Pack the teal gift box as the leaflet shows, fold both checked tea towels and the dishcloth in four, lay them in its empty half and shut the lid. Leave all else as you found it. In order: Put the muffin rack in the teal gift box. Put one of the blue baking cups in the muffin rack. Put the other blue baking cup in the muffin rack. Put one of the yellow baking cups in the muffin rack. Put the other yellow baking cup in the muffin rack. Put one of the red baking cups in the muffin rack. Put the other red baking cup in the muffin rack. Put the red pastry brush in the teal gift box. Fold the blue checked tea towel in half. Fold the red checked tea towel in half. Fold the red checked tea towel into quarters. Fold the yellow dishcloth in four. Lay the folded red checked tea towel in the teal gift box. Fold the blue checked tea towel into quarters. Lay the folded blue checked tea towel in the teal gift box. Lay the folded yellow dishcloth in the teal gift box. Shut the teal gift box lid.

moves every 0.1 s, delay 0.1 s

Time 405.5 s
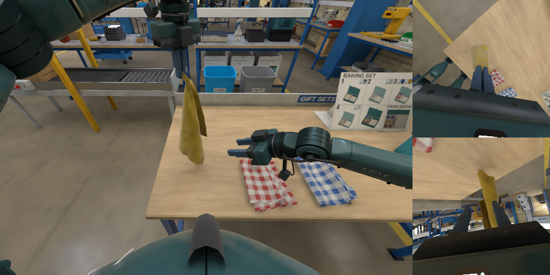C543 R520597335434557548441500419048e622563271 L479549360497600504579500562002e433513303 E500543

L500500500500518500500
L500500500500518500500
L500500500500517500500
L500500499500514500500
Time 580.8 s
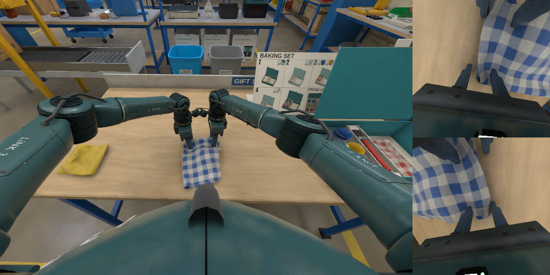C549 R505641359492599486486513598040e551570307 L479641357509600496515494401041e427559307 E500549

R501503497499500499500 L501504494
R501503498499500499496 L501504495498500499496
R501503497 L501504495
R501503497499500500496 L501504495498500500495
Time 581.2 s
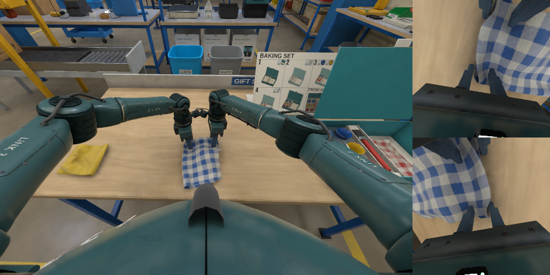C549 R505641358493598484486514598032e552570307 L479641356510599495514493401033e427559307 E500549

R501504497 L501504494
R501503498499500499495 L501504495499501500494
R501503497 L501504495
R501503497500500500496 L500504496499500500497
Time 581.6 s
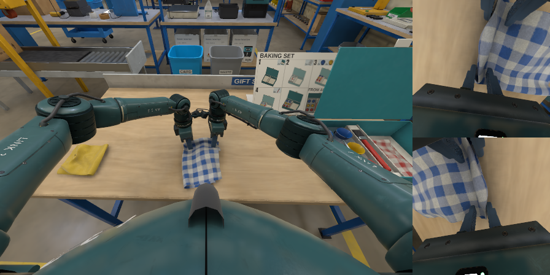C549 R505641357493598483486516598024e552570307 L479641355509599494514493401023e426559307 E500549

R501503497
R501503497500500500495 L500505497499500500495
L500504496
R501503497500500499495 L500504496500500500494
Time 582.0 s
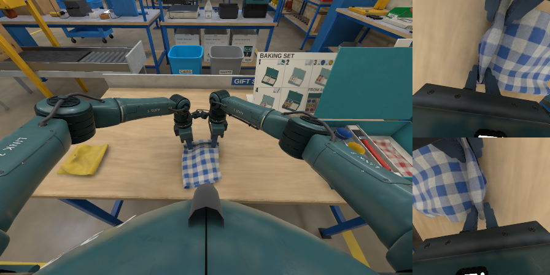C549 R505641356492598483486516598016e553571307 L479641354509599493514492401017e426559307 E500549

R501503497 L500504497
R501503497500500500496 L500504496499500500496
R501503497500500500500 L500504496
R501504497500500500495 L500504496499500500494
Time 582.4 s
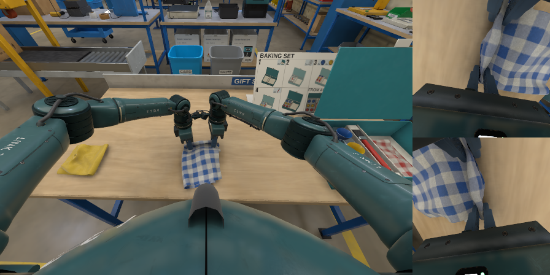C549 R505641355493598483486515598011e555571307 L479641353509599493514492401011e425559307 E500549

L500504497
R502504498
hold
L500505498
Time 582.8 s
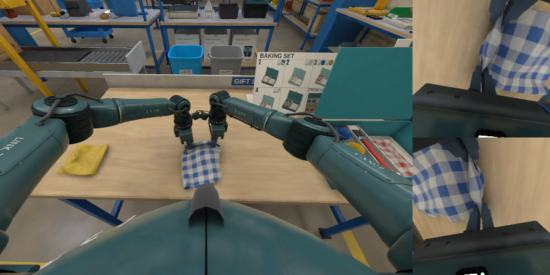C549 R505641354492598483486515598006e556571307 L479641352509599493514492401004e425559307 E500549

R501504500 L500504498500500500490
hold
hold
hold
hold
hold
hold
hold
L500505499
hold
hold
L500504499
hold
hold
hold
hold
hold
hold
hold
hold
hold
hold
L500505499
hold
L500504499
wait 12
L500505499
hold
L500504499
hold
hold
hold
hold
hold
hold
hold
hold
hold
hold
L500505499
hold
hold
R502500500503502499500 L500499498499502500500
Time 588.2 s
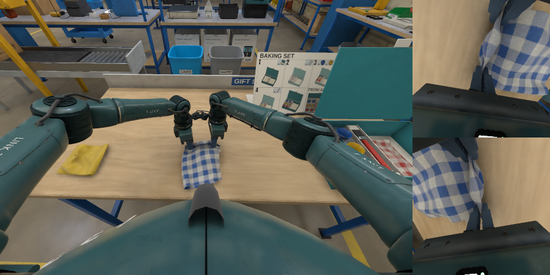C549 R505641354492598483486515598006e556571307 L480641352510599493514492401003e425559307 E500549

R502493500507503499500 L500492497499504500500
R501485499507502500500 L500483497501503500500
R501478497505501500500 L500477497502501500500
R500475496504501500500 L499476496503500500500
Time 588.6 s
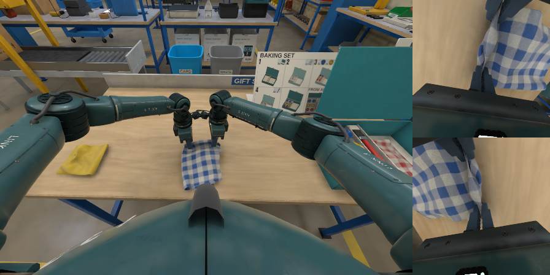C549 R505638354492599491489508599006e562570306 L479637351509599493511492401003e423556307 E500549

R500475496504500500500 L499475496503500500500
R500476495504500500500 L500476495503500500500
R501476494503500500500 L500477494503500500500
R501477492503501500500 L500477492504500501500
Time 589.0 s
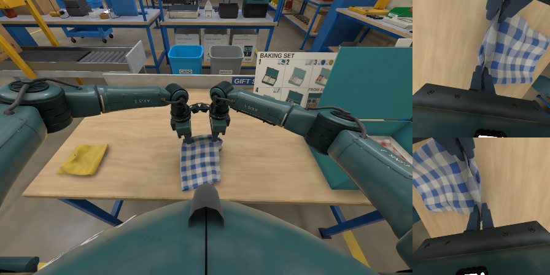C549 R505627352492600497489502599006e569567307 L479627349509600498511497401003e418549306 E500549

R500477491504501501500 L500477491504501501500
R501478489504500501500 L500478490504501500500
R501478488503500500500 L501479490503500500500
R500478489503501500500 L500479489503500500500
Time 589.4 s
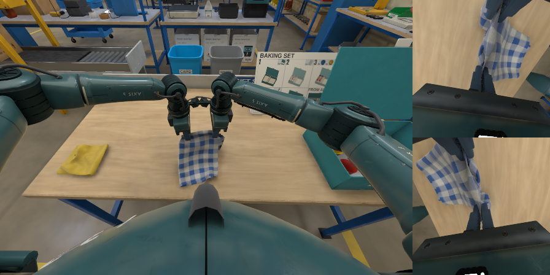C549 R506616347491600504490495599006e576562307 L480615344509600505510504401003e412541304 E500549

R500478489504501500500 L500478489504501500500
R500478489504501500500 L500477490504501501500
R501478490503501500500 L501477491504501501500
R501478491503501500500 L501478492504501500500
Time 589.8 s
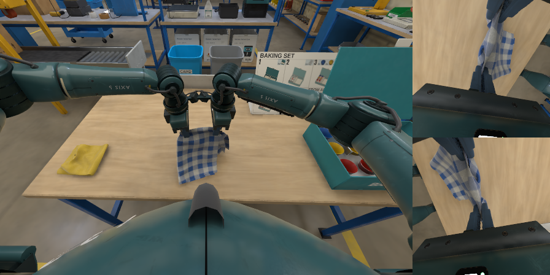C549 R506606342491599510492489599006e579559307 L480606340508599510509510401003e408536303 E500549

R500477491503501500500 L500477493503500500500
R500476492504501500500 L500476493503500501500
R501477492504501500500 L500477493504501501500
R501477492503501501500 L500477493504501500500e496484495
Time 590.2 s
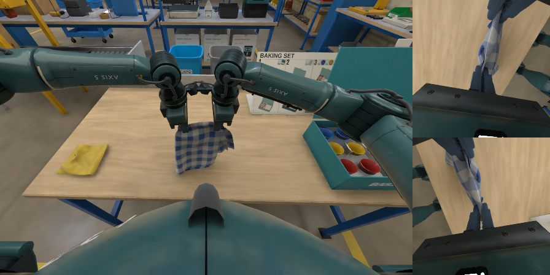C549 R506597339491599515493485599006e581555307 L480597337508599515509514401003e407531301 E500549

R500476493503501501500 L500477493504501500500
R500476493504501500500 L500476493504501501500
R500477494504501500500 L500477494503501501500
R500482495 L500482496502501500500
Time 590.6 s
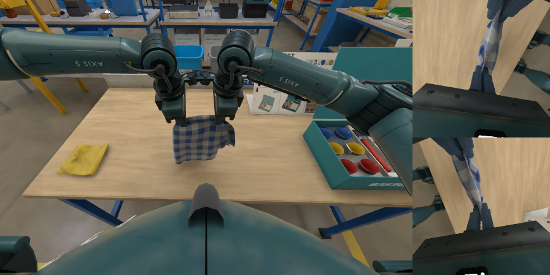C549 R506585336491597521495478597006e582550307 L480585334507597522507521403003e405524298 E500549

R500488497501501500500 L500488498502501500500
R500494498501500500500 L500494499
hold
hold
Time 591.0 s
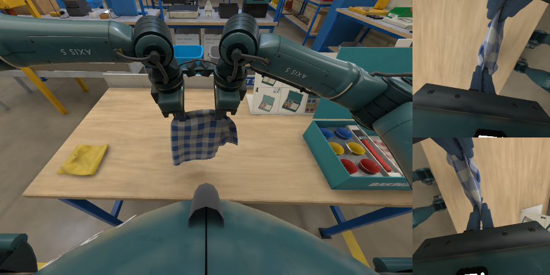C549 R506580334491597523496476597006e582548307 L480580333507597524506523403003e404522298 E500549

hold
L500500500
hold
hold
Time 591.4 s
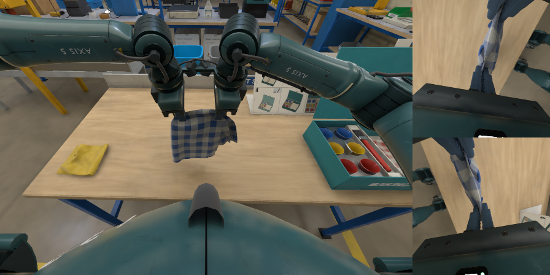C549 R506580334490597523495476597006e582548307 L480580333507597524506523403003e404522298 E500549

hold
hold
hold
hold
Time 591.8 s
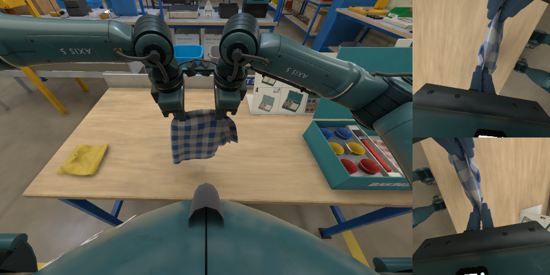C549 R506580334490597523495476597006e582548307 L480580333507597524506523403003e404522298 E500549

hold
hold
hold
hold
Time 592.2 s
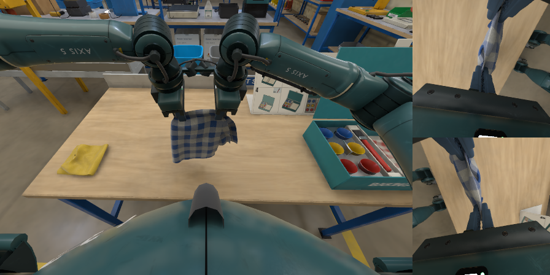C549 R506580334490597523495476597006e582548307 L480580333507597524506523403003e404522298 E500549

hold
hold
hold
hold
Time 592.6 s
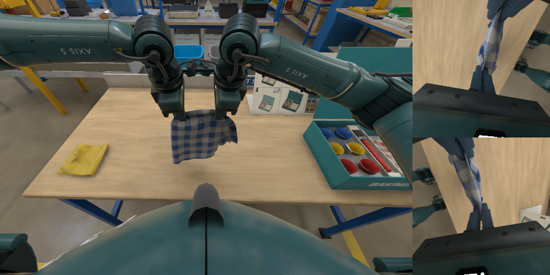C549 R506580334490597523495476597006e582548307 L480580333507597524506523403003e404522298 E500549

hold
hold
hold
hold
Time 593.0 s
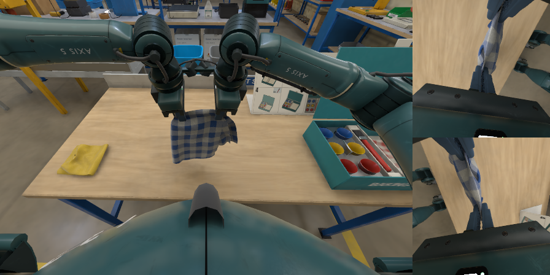C549 R506580334490597523495476597006e582548307 L480580333507597524506523403003e404522298 E500549

hold
hold
R500505497498500500500 L500505496499500500500
R500512493497500500500 L501512493497500500500
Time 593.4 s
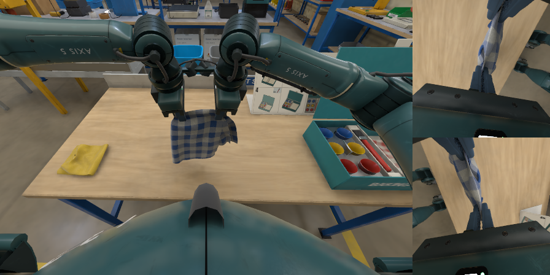C549 R506581334490597523495477597006e582548307 L480580333507597524506523403003e404522298 E500549

R501518491495500500500 L501518491495500500500
R501522492493500500500 L501522491494500500500
R501523495493500500500 L500523493494500500500
R500523497495500500500 L500522497494500500500
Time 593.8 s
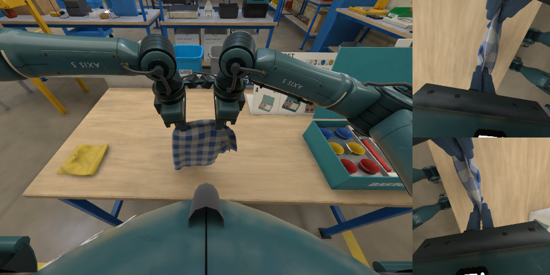C549 R507590331491599513495486599006e583554306 L480590329508599515506515401003e405527299 E500549

R500521502497500500500 L500521503496500499500
R500521507498500500500 L500522507498500500500
R499521511498500500500 L499522511499500500500
R499521514498500500500 L499521514499500500500
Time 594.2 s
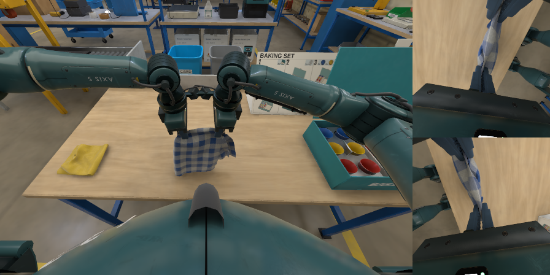C549 R507598332491599510495490599006e583557306 L480598331508599511507510401003e405531301 E500549

R499520516 L499519516499500500500
R499520516499500500500 L499520516498500500500e507507504
R500519515 L500520515e507509504
R500519515499500500500 L500520514e507512504
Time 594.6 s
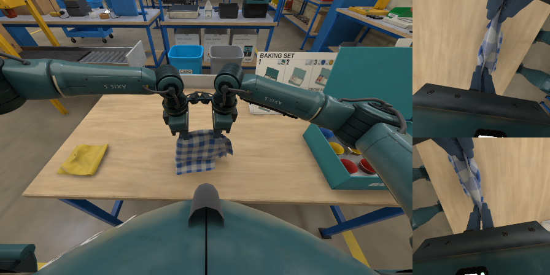C549 R506608340491599507495492600006e580561306 L480608338508599508507507400003e409537303 E500549

R499519514499500500500 L499520514500500500500e506510503
R499520514 L499520514499500500500
R500519514 L499518514
R500519514500500500500 L499519514
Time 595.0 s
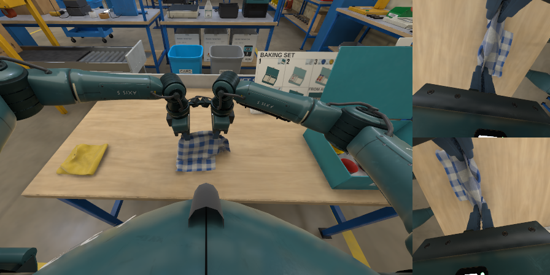C549 R506615345491599506495493600006e577563306 L480615343508599507507506400003e411540304 E500549

R499519514499500500500 L499520514
R499519515 L499519515
R499519514 L500519515500500499500
R500519514 L500519514
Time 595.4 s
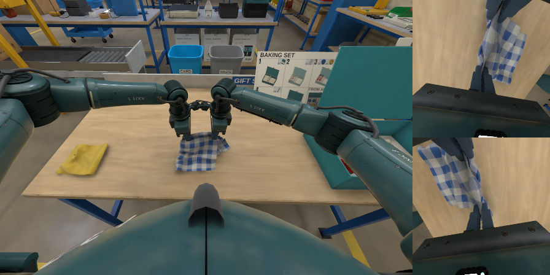C549 R506625352491600505495495600006e572567306 L479625351508599506506506400003e416547306 E500549

R499519514 L499519514500500500500
R500519514500500500500 L499519514
R499519514 L499520514
R500519514 L500519514
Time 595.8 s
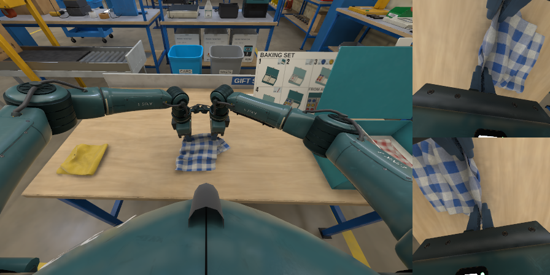C549 R505633358491600505495495600006e566569306 L479633357508599506506505400003e421553307 E500549

R500515511 L500515511
R500510508 L499510507
R500504504 L499505503
hold
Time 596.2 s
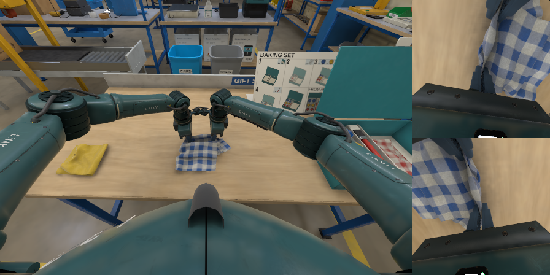C549 R505638362491600505495495600006e562571306 L479638360509599506506505400003e424556307 E500549

R500500500 L500500500
hold
hold
R500500500500500500508
hold
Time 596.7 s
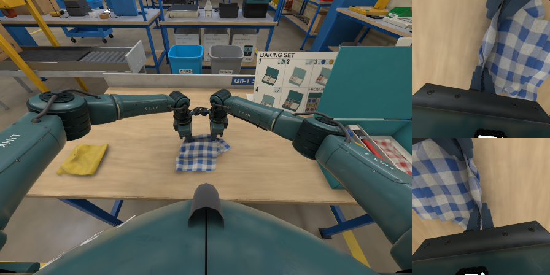C549 R505638362491599505495495600008e562571306 L479638360508599506506506400003e425556307 E500549

hold
hold
R500500500500500500505
hold
R500500501
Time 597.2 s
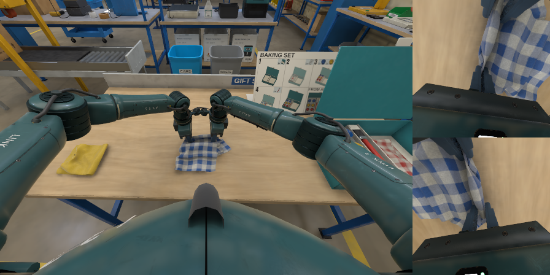C549 R505638362491600505495495600019e562571306 L479638360508599506506506400003e424556307 E500549

hold
R499499501
R500499502
R500500503
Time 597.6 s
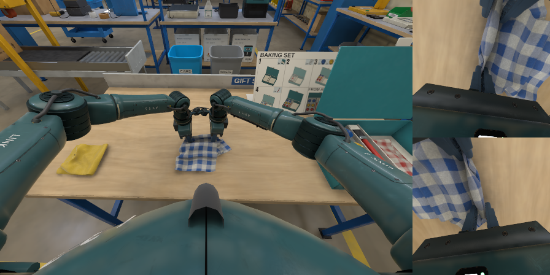C549 R505638362491600505495495600019e561571306 L479638360508599506506506400003e424556307 E500549

R500500503
R499499504502500500500
R499498511505500501500
R500498518509500501500
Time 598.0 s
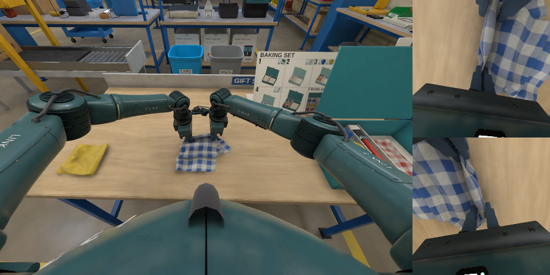C549 R505638364491599507495493600019e561570307 L479638360508599506506506400003e424556307 E500549

R500498521512500500500
R500497519512501500500
R501493513508500500500
R502488506503499499500
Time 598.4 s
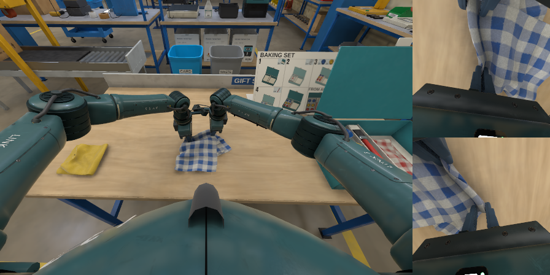C549 R505637372490597521495478598019e561570307 L479638360508599506506506400003e425556307 E500549

R502483502501498499500
R501481500500498499500
R503483498499497498500
R504487496497496498500
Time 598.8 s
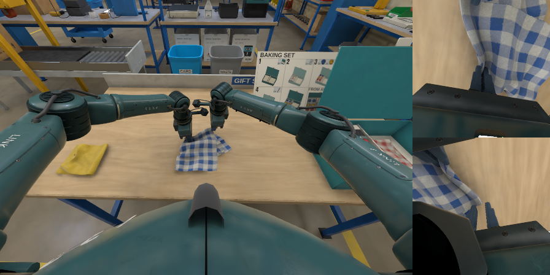C549 R505630373491597524493475597019e563567308 L479638360508599506506506400003e424556307 E500549

R506490492496495498500
R507491487496494497500
R509493482495494497500
R509494480495494497500
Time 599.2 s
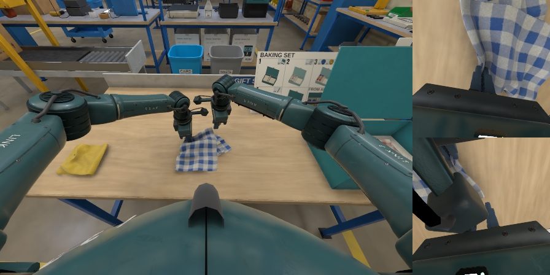C549 R508625370493598519485480597019e566564308 L479638360508599506506506400003e424556307 E500549

R508496481495493497500
R507497482495493498496
R506499485496494498500
R505501487497495498495
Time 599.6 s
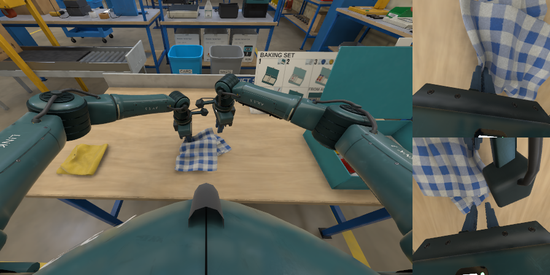C549 R511623362495599511474488596015e571563307 L479638360508599506506506400003e425556307 E500549

R504503487497495498500
R504504488496495499500
R503505489497495499500
R503506489497495498490
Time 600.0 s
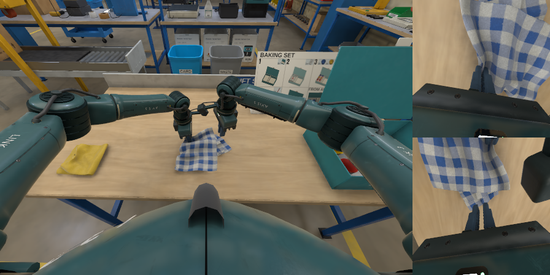C549 R514624356497600505466494594010e575564307 L479638360508599506506506400003e424556307 E500549

R503507489497495498500
R502508490497495499500
R501508492497496499500
R501506495498497499500
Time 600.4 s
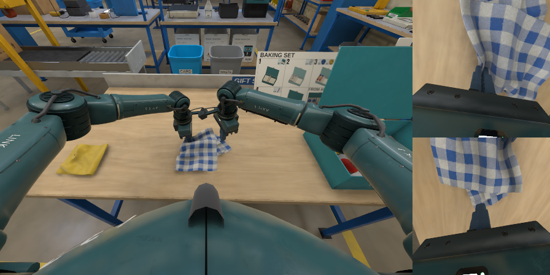C549 R515627351499600501459499591000e575565306 L479638360508599506506506400003e424556307 E500549

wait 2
R500500500
hold
R500501500
R500504500
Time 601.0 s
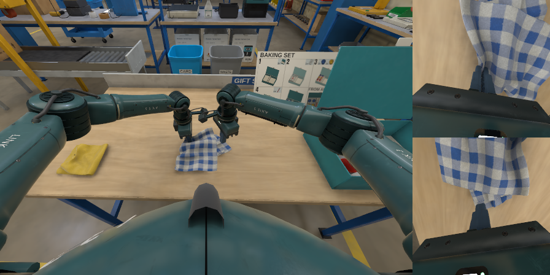C549 R515629350500600500457500590000e575566306 L479638360508599506506506400003e424556307 E500549

R500509499500499500500
R499513499500498500500
R499516498500498500500
R499518498500498500500
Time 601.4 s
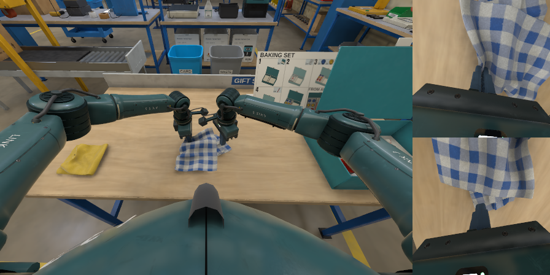C549 R515633350500600500456500590000e575567306 L479638360508599506506506400003e424556307 E500549

R499517499500498500500
R499514499500498500500
R499510499
hold
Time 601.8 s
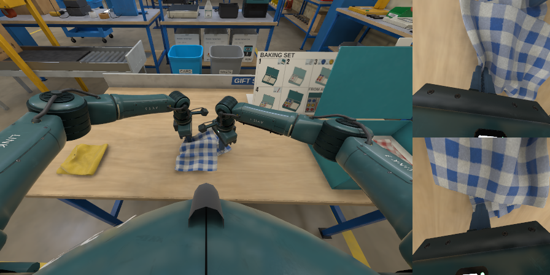C549 R514640349500600500453500588000e573571305 L479638360508599506506506400003e424556307 E500549

hold
R501500500
hold
hold
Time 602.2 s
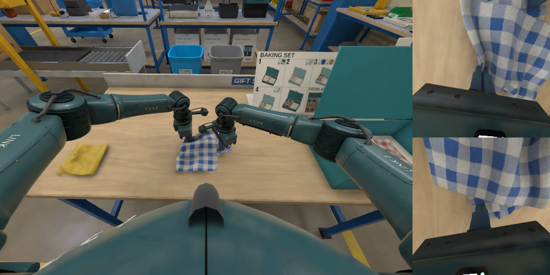C549 R515640349500600500453500588000e573571304 L479638360508599506506506400003e424556307 E500549

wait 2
R500501500
R500502500
R500503500
hold
R499502500
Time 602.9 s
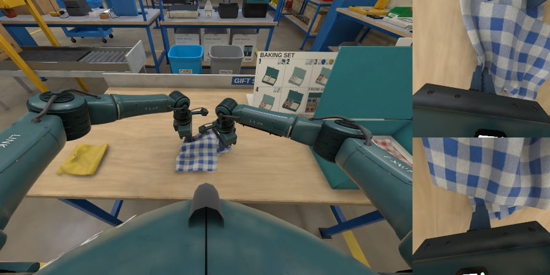C549 R515641349500600500453500588000e573571304 L479638360508599506506506400003e424556307 E500549

R499502498
R500502494500502500500
R500502490500504500500
R500502489500504500500
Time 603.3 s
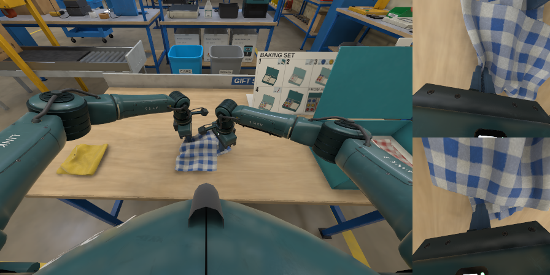C549 R514641348500600500455500589000e574572304 L479638360508599506506506400003e425556307 E500549

R500502490500503500500
R500502490500503500500
R500502489500503500500
R500502489499503500500
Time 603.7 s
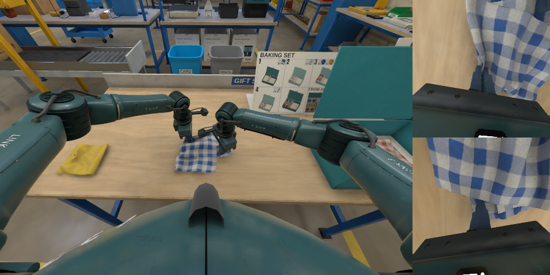C549 R514641344500600501459499591000e576572303 L479638360508599506506506400003e425556307 E500549

R500502489499504500500
R500503489499504500500
R500502489500503500500
R500502489500503499500
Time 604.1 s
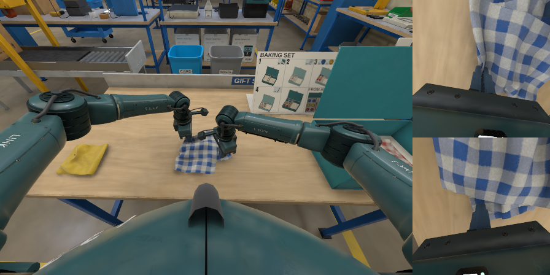C549 R514641339500600500464500593000e579573302 L479638360508599506506506400003e425556307 E500549

R500503489499504500500
R500503489499504500500
R500502489500503500500
R500502489500503500500
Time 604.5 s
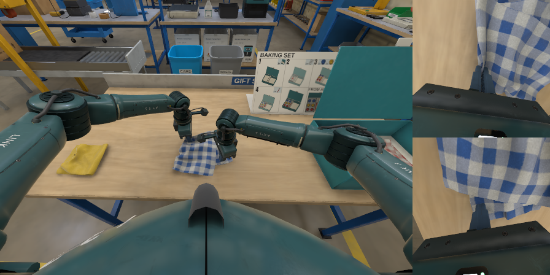C549 R514641335500600501469499595000e581574301 L479638360508599506506506400003e424556307 E500549

R500503490499503500500
R500502489499503500500
R500502489499504499500
R500502489500504499500
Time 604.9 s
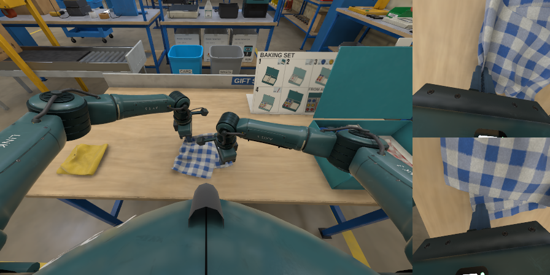C549 R514641331499600500473499596000e582575300 L479638360508599506506506400003e425556307 E500549

R499502489500503500500
R500502489499503500500
R500502489499504500500
R500502489500504500500
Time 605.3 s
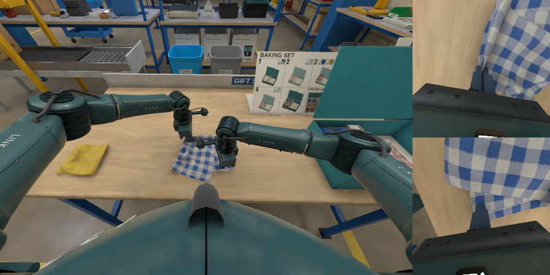C549 R514641327500600500478500598000e583576299 L479638360508599506506506400003e424556307 E500549

R500502491
R500502495499501500500
hold
hold
